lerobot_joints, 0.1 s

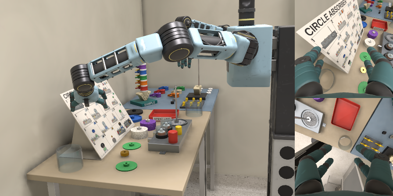R joints 96 79 -76 126 -77 105 -65, 364 -295 288, 0 0 -100, 42 -91 0, 54, tips 19 -35 131, 19 35 131, -19 34 131, -19 -35 131. L joints 111 51 -142 57 3 63 173, 617 325 232, 35 -75 -57, -90 -43 1, 106, tips 19 61 131, 19 -61 131, -19 -61 131, -19 61 131. Torso joints 772. Base. Camera 69 1327 506, 29 -93 -23, -96 -29 -5
{"right_j1.pos": 95.7, "right_j2.pos": 79.0, "right_j3.pos": -76.0, "right_j4.pos": 126.5, "right_j5.pos": -77.3, "right_j6.pos": 104.5, "right_j7.pos": -65.4, "right_grip.pos": 48, "right_thumb_x.pos": 19.1, "right_thumb_y.pos": -35.1, "right_thumb_z.pos": 130.6, "right_index_x.pos": 18.6, "right_index_y.pos": 34.7, "right_index_z.pos": 130.6, "right_middle_x.pos": -18.6, "right_middle_y.pos": 34.4, "right_middle_z.pos": 131.0, "right_ring_x.pos": -18.6, "right_ring_y.pos": -34.8, "right_ring_z.pos": 130.9, "left_j1.pos": 110.6, "left_j2.pos": 50.9, "left_j3.pos": -142.0, "left_j4.pos": 57.4, "left_j5.pos": 2.9, "left_j6.pos": 62.5, "left_j7.pos": 172.6, "left_grip.pos": 95, "left_thumb_x.pos": 18.5, "left_thumb_y.pos": 61.0, "left_thumb_z.pos": 131.1, "left_index_x.pos": 18.6, "left_index_y.pos": -60.9, "left_index_z.pos": 131.2, "left_middle_x.pos": -18.6, "left_middle_y.pos": -60.6, "left_middle_z.pos": 131.5, "left_ring_x.pos": -18.6, "left_ring_y.pos": 60.6, "left_ring_z.pos": 131.2, "t1.pos": 771.5, "forward.pos": 0.0, "left.pos": 0.0, "turn_left.pos": 0.0}

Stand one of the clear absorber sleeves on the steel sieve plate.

{"right_j1.pos": 95.8, "right_j2.pos": 78.9, "right_j3.pos": -75.9, "right_j4.pos": 126.4, "right_j5.pos": -77.2, "right_j6.pos": 104.7, "right_j7.pos": -65.4, "right_grip.pos": 48, "right_thumb_x.pos": 19.1, "right_thumb_y.pos": -35.3, "right_thumb_z.pos": 130.6, "right_index_x.pos": 18.6, "right_index_y.pos": 34.7, "right_index_z.pos": 130.6, "right_middle_x.pos": -18.6, "right_middle_y.pos": 35.0, "right_middle_z.pos": 131.0, "right_ring_x.pos": -18.6, "right_ring_y.pos": -35.6, "right_ring_z.pos": 130.9, "left_j1.pos": 106.7, "left_j2.pos": 50.4, "left_j3.pos": -144.8, "left_j4.pos": 54.4, "left_j5.pos": 9.7, "left_j6.pos": 53.6, "left_j7.pos": 172.6, "left_grip.pos": 95, "left_thumb_x.pos": 18.5, "left_thumb_y.pos": 60.7, "left_thumb_z.pos": 131.7, "left_index_x.pos": 18.6, "left_index_y.pos": -61.3, "left_index_z.pos": 131.5, "left_middle_x.pos": -18.6, "left_middle_y.pos": -60.9, "left_middle_z.pos": 131.4, "left_ring_x.pos": -18.6, "left_ring_y.pos": 61.0, "left_ring_z.pos": 131.1, "t1.pos": 770.7, "forward.pos": 0.0, "left.pos": 0.0, "turn_left.pos": 0.0}
